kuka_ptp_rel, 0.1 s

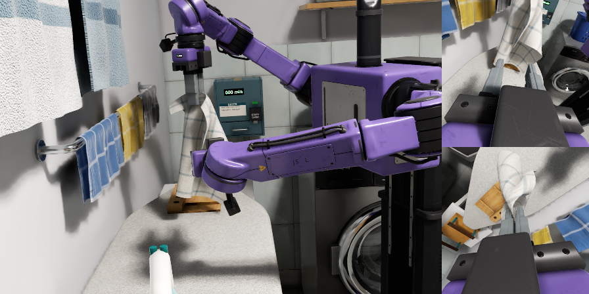R joints 128 17 77 73 -12 -124 -30, 508 -48 444, 0 0 -100, 78 62 0, 6. L joints 99 53 72 83 23 -82 -74, 537 123 341, -16 -97 -17, -99 16 0, 40. Torso joints 733. Base. Camera 852 1120 612, -32 -92 -23, -94 34 -7

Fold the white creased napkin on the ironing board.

R: PTP_REL {A1 -0.50, A2 0.17, A3 0.84, A4 0.19, A5 -0.43, A6 -0.47, A7 -2.67}
L: PTP_REL {A1 -1.61, A2 0.15, A3 0.69, A4 1.21, A5 1.48, A6 1.33, A7 -2.24}
